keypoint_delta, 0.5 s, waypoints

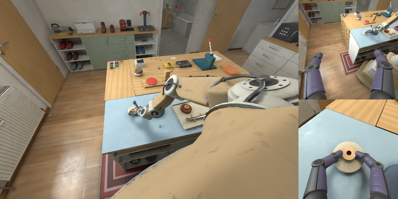R -122 693 519, -48 64 60, 77 -1 63, 28, tips 0 -21 145, 0 24 146. L -544 237 -168, 12 51 85, 99 -8 -9, 126, tips 0 75 146, 0 -74 147. Base. Head -42 48. Camera 1583, 1 74 68, 100 -1 0

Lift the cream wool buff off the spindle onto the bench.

R500500500481500482521500515t500485500i500513500 L500500501499500500499501499 B500499500 E504499
